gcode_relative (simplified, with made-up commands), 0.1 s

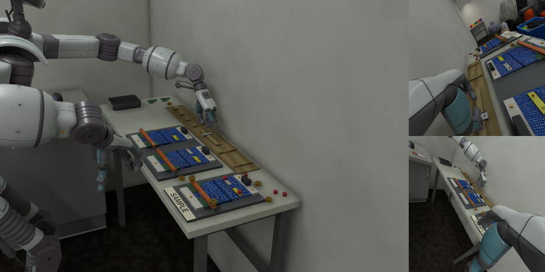R 297 -532 195, 0 0 -100, 83 56 0, 119, tips 21 -14 152, 30 130 154, 6 130 155. L 847 -14 52, 0 -4 -100, -17 98 -4, 9, tips 24 -37 133, 26 -79 136, 9 -54 93. Base. Camera 49 -1585 824, 41 81 -42, 90 -44 2

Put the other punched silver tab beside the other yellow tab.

T2 G91 G1 X4.5 Y3.9 Z-6.2 A0.1 B0.0 C-1.0 S9.7
